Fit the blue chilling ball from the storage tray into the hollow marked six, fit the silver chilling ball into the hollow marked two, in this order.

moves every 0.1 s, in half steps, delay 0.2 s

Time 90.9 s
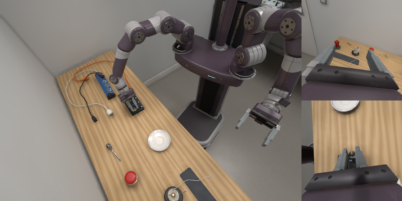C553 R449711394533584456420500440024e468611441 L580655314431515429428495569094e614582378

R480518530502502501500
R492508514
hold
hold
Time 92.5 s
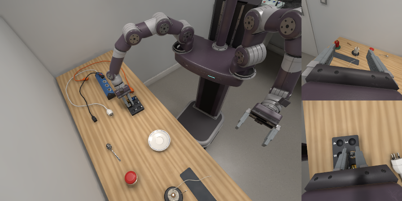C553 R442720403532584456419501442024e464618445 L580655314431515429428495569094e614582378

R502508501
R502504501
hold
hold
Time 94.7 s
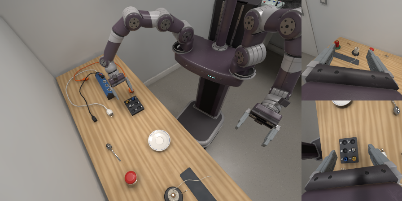C553 R439694407530584456418499443094e468598450 L580655314431515429428495569094e614582378

R502498501
hold
hold
hold
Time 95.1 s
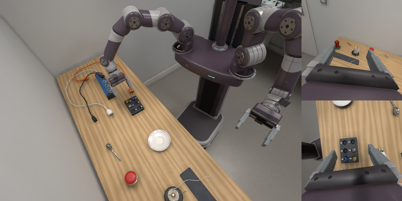C553 R440694407530584455418499443094e468598450 L580655314431515429428495569094e614582378

hold
hold
hold
hold
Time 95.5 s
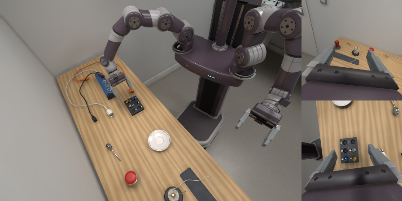C553 R440694407530584455418499443094e468597450 L580655314431515429428495569094e614582378

done
